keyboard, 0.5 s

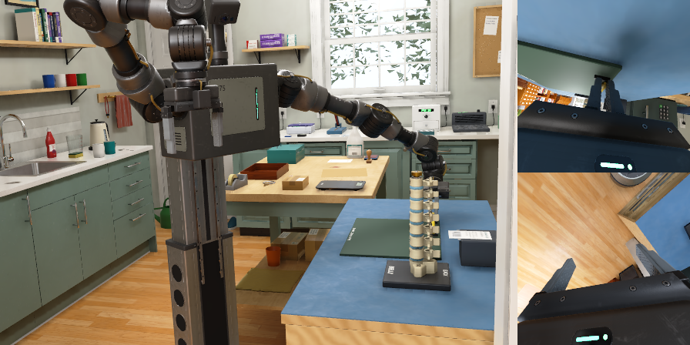R -142 147 1178, 0 100 0, 74 0 67, 110. L 602 538 1962, -21 71 -67, 96 1 -29, 10. Base. Camera 577, -1 18 98, 100 5 0

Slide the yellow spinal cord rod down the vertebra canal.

L> d7 r73 s66 i12 e23 l7 x10
